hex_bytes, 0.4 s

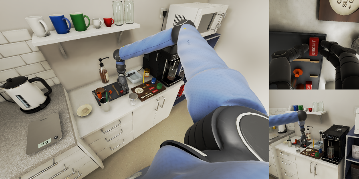R -108 711 732, 1 100 0, 54 -1 -84, 34, tips 0 -28 175, 15 29 177, -15 29 177. Base. Head -34 44. Camera 743, 0 69 72, 100 0 0

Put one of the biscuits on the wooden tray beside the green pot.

8047FC808800800800CB78007C981880082180D80082180D800800800800800
